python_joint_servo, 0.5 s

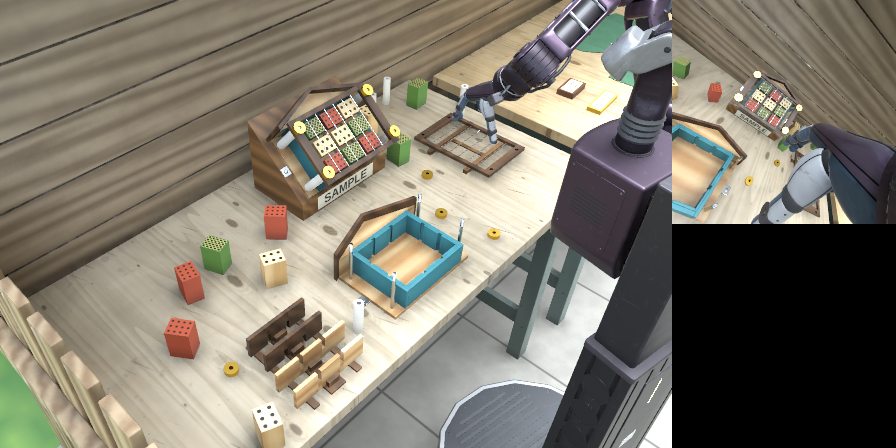R joints 152 6 -103 122 -73 69 -70, 325 84 345, 0 1 -100, 100 0 0, 81, tips 13 -11 103, 20 89 104, 5 90 105, -8 34 57, -18 32 51. Torso joints 664. Base. Camera -407 924 1076, 61 -42 -67, -57 -82 0
arm.servo_j([2.654, 0.104, -1.795, 2.125, -1.272, 1.205, -1.225])
arm.gripper.move(0.081)
arm.move_thumb(0.013, -0.011, 0.103)
arm.move_index(0.020, 0.089, 0.104)
arm.move_middle(0.005, 0.090, 0.105)
arm.move_ring(-0.008, 0.034, 0.057)
arm.move_little(-0.018, 0.032, 0.051)
torso.move(0.664)
base.move(0.000, 0.000, 0.000)

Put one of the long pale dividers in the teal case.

arm.servo_j([2.654, 0.101, -1.795, 2.122, -1.271, 1.206, -1.225])
arm.move_thumb(0.013, -0.010, 0.103)
arm.move_ring(-0.008, 0.034, 0.056)
base.move(-0.041, 0.091, 0.049)
